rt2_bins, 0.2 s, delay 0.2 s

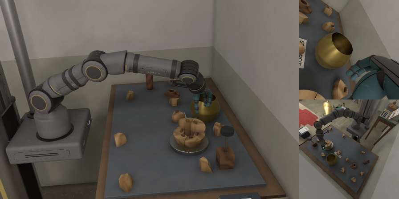R 652 -39 145, 2 -1 -100, 68 73 0, 55, tips 12 5 104, 18 73 105, 3 73 105. Base. Camera 427 -1000 694, 2 89 -46, 100 -5 -5

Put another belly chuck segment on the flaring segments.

0 136 129 128 133 132 102 81 128 128 128 128 128 128 128 128 128 128 128 128
